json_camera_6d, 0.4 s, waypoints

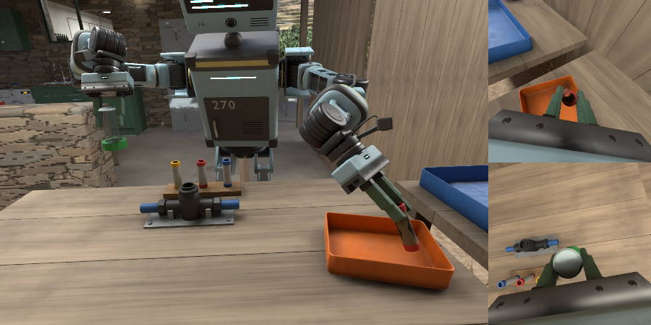R -336 -101 667, 8 99 -12, -99 7 -7, 39. L 277 85 476, 58 76 -29, -71 29 -64, 25. Camera 380, -3 -93 -36
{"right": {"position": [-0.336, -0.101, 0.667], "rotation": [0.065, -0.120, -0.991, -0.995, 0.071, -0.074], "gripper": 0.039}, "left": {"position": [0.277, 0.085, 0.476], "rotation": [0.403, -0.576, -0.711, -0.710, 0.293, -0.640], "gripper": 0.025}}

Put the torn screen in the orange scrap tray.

{"right": {"position": [-0.336, -0.101, 0.666], "rotation": [0.065, -0.121, -0.991, -0.995, 0.071, -0.074], "gripper": 0.030}, "left": {"position": [0.272, 0.125, 0.496], "rotation": [0.422, -0.572, -0.703, -0.691, 0.299, -0.658], "gripper": 0.022}}
